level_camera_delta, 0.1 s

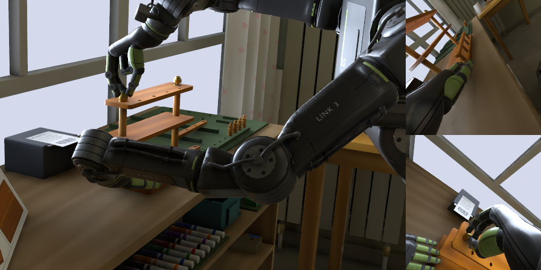R -143 266 1314, 0 100 1, -90 -1 44, 1, tips 12 39 123, 24 60 125, 6 51 123, -10 41 61, -22 40 55. L -116 491 1202, 4 98 22, -24 22 -95, 29, tips 56 -104 74, 27 -143 96, 4 -153 102, -17 -145 97, -40 -123 85. Base. Camera 469, 2 26 97, 100 -6 0

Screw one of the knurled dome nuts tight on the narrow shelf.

R499506499500450498522t502487501i500510499m500517501r500500502l500499502 L502512497492500500485t500500501i500500500m501524519r500500500l500500499 B500500500
